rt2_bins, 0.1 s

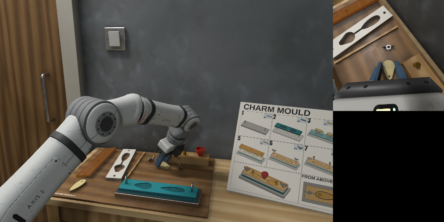R 745 121 28, -1 50 -87, 100 2 0, 34. Base. Camera 50 -509 498, 72 63 -28, 66 -75 0

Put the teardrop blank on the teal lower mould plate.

0 128 128 132 128 128 128 199 128 128 128
